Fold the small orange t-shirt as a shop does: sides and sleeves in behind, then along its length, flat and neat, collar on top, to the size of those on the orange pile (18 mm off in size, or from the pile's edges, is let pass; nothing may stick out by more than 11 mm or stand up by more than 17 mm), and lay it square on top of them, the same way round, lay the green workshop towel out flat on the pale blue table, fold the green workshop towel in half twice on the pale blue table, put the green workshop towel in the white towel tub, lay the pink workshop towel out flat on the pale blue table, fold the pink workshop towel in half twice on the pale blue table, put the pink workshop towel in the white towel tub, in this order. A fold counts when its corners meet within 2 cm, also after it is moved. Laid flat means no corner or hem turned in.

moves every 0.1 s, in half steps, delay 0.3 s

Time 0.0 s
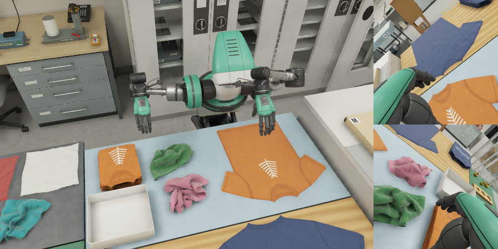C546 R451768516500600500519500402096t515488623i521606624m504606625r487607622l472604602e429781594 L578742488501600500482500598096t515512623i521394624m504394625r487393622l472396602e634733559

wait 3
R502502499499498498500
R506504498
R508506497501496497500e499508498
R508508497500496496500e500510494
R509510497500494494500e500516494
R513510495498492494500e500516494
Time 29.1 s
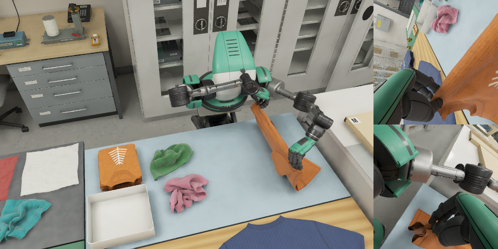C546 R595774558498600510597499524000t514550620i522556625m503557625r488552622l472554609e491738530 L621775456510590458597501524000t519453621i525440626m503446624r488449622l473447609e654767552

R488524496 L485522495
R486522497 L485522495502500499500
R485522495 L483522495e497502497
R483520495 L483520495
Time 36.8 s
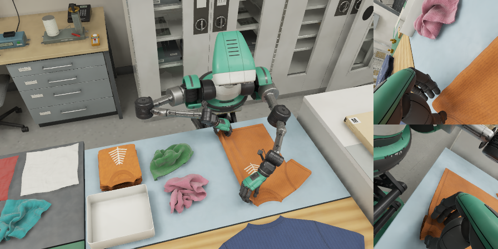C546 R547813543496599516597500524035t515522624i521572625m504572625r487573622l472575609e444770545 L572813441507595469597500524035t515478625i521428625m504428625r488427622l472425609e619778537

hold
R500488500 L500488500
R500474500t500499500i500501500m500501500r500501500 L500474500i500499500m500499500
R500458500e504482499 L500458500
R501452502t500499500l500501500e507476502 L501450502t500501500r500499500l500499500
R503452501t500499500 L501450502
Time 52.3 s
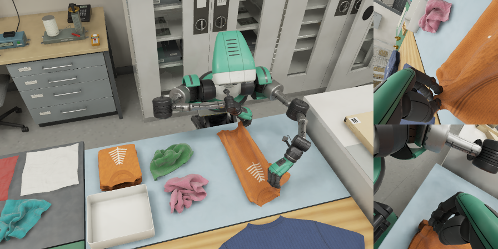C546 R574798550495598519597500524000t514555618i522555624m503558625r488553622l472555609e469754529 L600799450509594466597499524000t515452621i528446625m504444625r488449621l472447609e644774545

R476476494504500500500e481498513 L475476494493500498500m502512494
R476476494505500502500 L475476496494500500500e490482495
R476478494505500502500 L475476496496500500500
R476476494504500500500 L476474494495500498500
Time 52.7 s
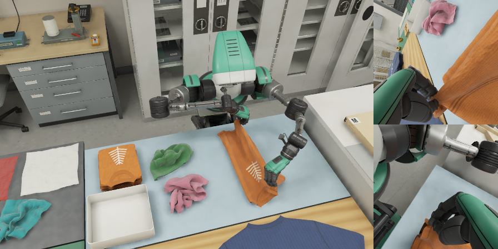C546 R569793549494597522597500524000t514555618i522555624m503558625r488553622l472555609e465754531 L595794448510592463597499524000t510451620i518443625m502442626r488449621l472447609e641772544

R475478494 L475480494493500498500
R475478494503500501500 L474480493493500498500
R475478494503500503500 L475480494493500498500
R475478494 L475478494493500498500
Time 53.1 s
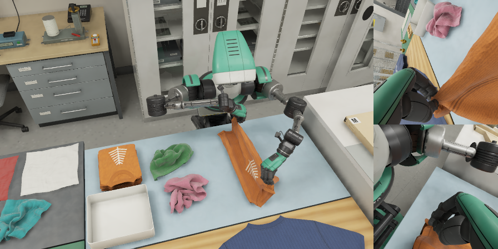C546 R564788547494597525597500524000t514555618i522555624m503558625r488553622l472555609e461755533 L590789447511591460597499524000t510451620i518443625m502442626r488449621l472447609e639768543

R475478494504500500500 L473478495493500498500
R475480494 L475478494
R474480493 L473478495495500498500
R474478493503498501500 L475480494493500498500
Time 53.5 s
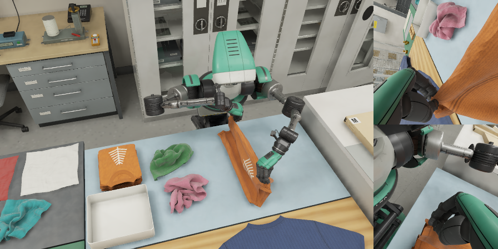C546 R559784546493596527597501524000t514555618i522555624m503558625r488553622l472555609e458756535 L585785446512589455597499524000t510451620i518442625m502442626r488449621l472447609e636767542

R473478495 L473480495493500498500
R473478495 L475478494496500500500
R475480494 L474478493496500500500
R477480496 L475480494496500500500
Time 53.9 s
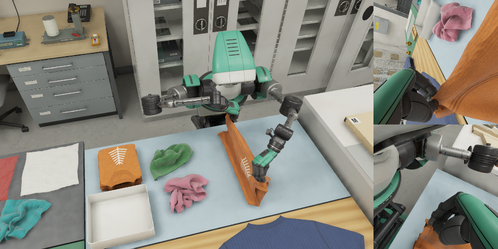C546 R554780544492596529597500525000t514555618i522555624m503558625r488553622l472555609e455757537 L580781445513587452597499524000t510451620i518442625m502442626r488449621l472447609e632765542

R480482497 L479484495
R484486497e492494512 L484486497497500499500
R489492498 L490490497497500499500
L494496500
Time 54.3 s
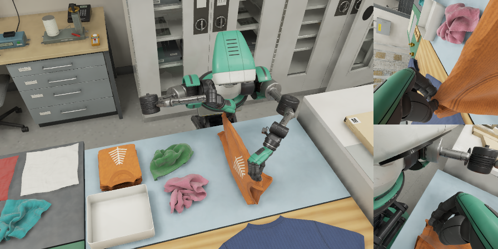C546 R549776543492595529597500525000t514555618i522555624m503558625r488553622l472555609e453758539 L575777443513585450597499524000t510451620i518442625m502442626r488449621l472447609e627762541

R498498501
hold
hold
hold
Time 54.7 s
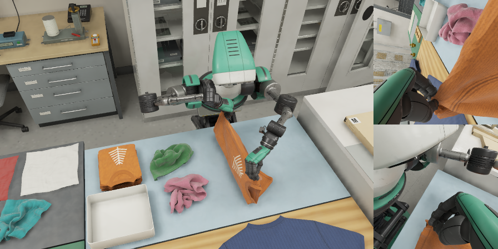C546 R547774543492595529597500525000t514555618i522555624m503558625r488553622l472555609e452757541 L573775443514585449597499524000t510451620i518442625m502442626r488449621l472447609e625762541

hold
hold
hold
hold
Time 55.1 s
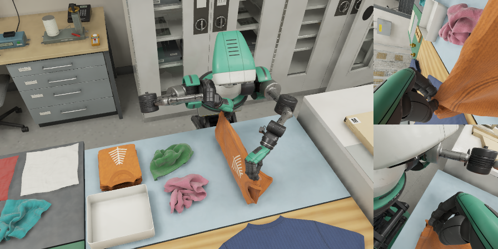C546 R547774543492595529597501525000t514555618i522555624m503558625r488553622l472555609e452757541 L573776443514585449597499524000t510451620i518442625m502442626r488449621l472447609e626762541

hold
hold
hold
hold
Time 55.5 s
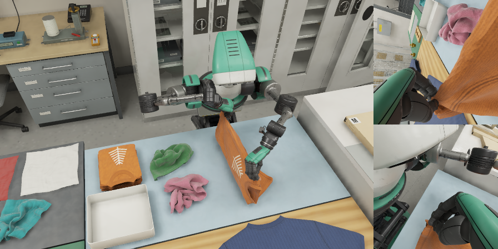C546 R547774543492595529597501525000t514555618i522555624m503558625r488553622l472555609e452757541 L573776443514585449597499524000t510451620i518442625m502442626r488449621l472447609e626762541

hold
hold
hold
hold
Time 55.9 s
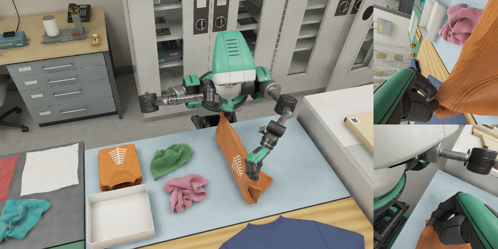C546 R547774543492595529597501525000t514555618i522555624m503558625r488553622l472555609e452757541 L573776443514585449597499524000t510451620i518442625m502442626r488449621l472447609e626762541

hold
R505500502 L503498501
R510502505 L504500500
R517506506 L509500501
R522508507498502501500 L510502503
R524510508497502499500 L512502504501500502500
R527512509 L512502504503500501500
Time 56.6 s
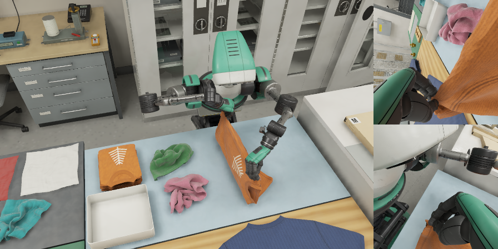C546 R549775543492595529597500525000t514555618i522555624m503558625r488553622l472555609e453757540 L573776443514585449597499524000t510451620i518442625m502442626r488449621l472447609e626762541

R529514509497500499500 L515502505
R529514509 L514502503e512496504
R529514509497500499500 L514504503501500502500
R529514509 L514502503
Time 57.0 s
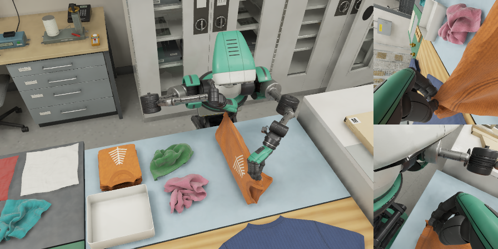C546 R554777545493596528597500524000t514555618i522555624m503558625r488553622l472555609e456756537 L576776444513585450597499524000t510451620i518442625m502442626r488449621l472447609e628763541

R528514507 L515504505
R528516507497500499500 L512504504502500499500
R526516507e515488494 L512504504
R524516508497500499500e515488494 L512504504503500501500
